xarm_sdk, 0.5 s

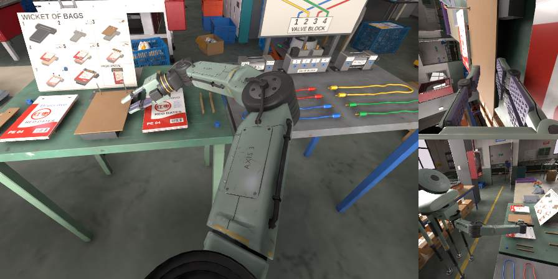R 847 213 47, -1 90 -44, 0 -44 -90, 28. Base. Camera 237 -9 449, 70 -8 -71, -11 -99 0
arm.set_servo_cartesian([847.1, 212.7, 47.0, -116.1, 0.5, 0.6])
arm.set_gripper_position(196)
base.move(0.0, 0.0, 0.0)

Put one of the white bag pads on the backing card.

arm.set_servo_cartesian([830.2, 174.4, 74.0, -114.7, -1.0, -10.7])
arm.set_gripper_position(239)
base.move(0.1, 0.2, 0.0)
